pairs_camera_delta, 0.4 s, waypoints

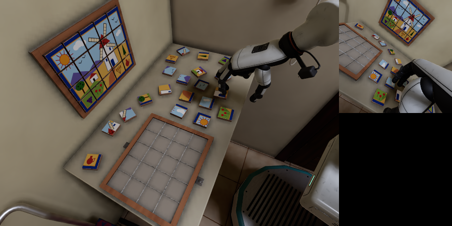R 237 -69 608, 8 59 80, -87 -35 35, 75, tips 22 18 177, 33 115 178, 9 114 178, -14 57 94, -30 55 84. Base. Camera 1437, -8 -60 -79

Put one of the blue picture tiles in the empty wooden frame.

position x=-6 y=+5 z=-3 rotation rx=-0.9 ry=-0.9 rz=-0.2 grip=+1 thumb thumb_x=+0 thumb_y=+0 thumb_z=+0 index index_x=+0 index_y=+0 index_z=+0 middle middle_x=+0 middle_y=+0 middle_z=+0 ring ring_x=+0 ring_y=+1 ring_z=+0 little little_x=+1 little_y=+0 little_z=+0 | base forward=+0 left=+0 turn_left=+0.0
